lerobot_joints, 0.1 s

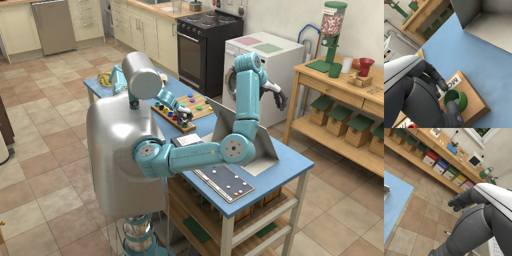R joints 114 38 -55 90 75 -113 44, 489 -231 487, 0 0 -100, 100 0 0, 96, tips 15 -12 123, 21 106 124, 4 106 125. L joints 83 90 -108 119 36 -45 71, 404 444 44, 0 0 -100, -97 -26 0, 12, tips 18 -28 106, 18 -66 108, 6 -44 74. Torso joints 369. Base. Camera -134 -1122 1090, 29 79 -55, 94 -35 0
{"right_j1.pos": 113.9, "right_j2.pos": 37.8, "right_j3.pos": -54.8, "right_j4.pos": 89.6, "right_j5.pos": 74.7, "right_j6.pos": -113.1, "right_j7.pos": 44.3, "right_grip.pos": 100, "right_thumb_x.pos": 15.0, "right_thumb_y.pos": -12.0, "right_thumb_z.pos": 123.1, "right_index_x.pos": 21.2, "right_index_y.pos": 105.6, "right_index_z.pos": 124.3, "right_middle_x.pos": 4.0, "right_middle_y.pos": 106.3, "right_middle_z.pos": 125.3, "left_j1.pos": 83.0, "left_j2.pos": 89.9, "left_j3.pos": -107.6, "left_j4.pos": 119.2, "left_j5.pos": 35.6, "left_j6.pos": -45.1, "left_j7.pos": 71.4, "left_grip.pos": 12, "left_thumb_x.pos": 17.7, "left_thumb_y.pos": -28.2, "left_thumb_z.pos": 106.2, "left_index_x.pos": 17.6, "left_index_y.pos": -66.4, "left_index_z.pos": 107.5, "left_middle_x.pos": 6.2, "left_middle_y.pos": -43.6, "left_middle_z.pos": 73.8, "t1.pos": 369.1, "forward.pos": 0.0, "left.pos": 0.0, "turn_left.pos": 0.0}

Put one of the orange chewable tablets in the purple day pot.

{"right_j1.pos": 113.9, "right_j2.pos": 37.9, "right_j3.pos": -54.8, "right_j4.pos": 89.7, "right_j5.pos": 74.7, "right_j6.pos": -113.2, "right_j7.pos": 44.4, "right_grip.pos": 100, "right_thumb_x.pos": 15.0, "right_thumb_y.pos": -12.0, "right_thumb_z.pos": 123.1, "right_index_x.pos": 21.2, "right_index_y.pos": 105.6, "right_index_z.pos": 124.3, "right_middle_x.pos": 4.0, "right_middle_y.pos": 106.3, "right_middle_z.pos": 125.3, "left_j1.pos": 83.7, "left_j2.pos": 91.6, "left_j3.pos": -106.4, "left_j4.pos": 122.0, "left_j5.pos": 37.4, "left_j6.pos": -46.2, "left_j7.pos": 68.5, "left_grip.pos": 13, "left_thumb_x.pos": 17.6, "left_thumb_y.pos": -28.1, "left_thumb_z.pos": 106.2, "left_index_x.pos": 17.6, "left_index_y.pos": -66.4, "left_index_z.pos": 107.4, "left_middle_x.pos": 6.2, "left_middle_y.pos": -43.7, "left_middle_z.pos": 74.0, "t1.pos": 369.1, "forward.pos": 0.0, "left.pos": -0.1, "turn_left.pos": 0.0}
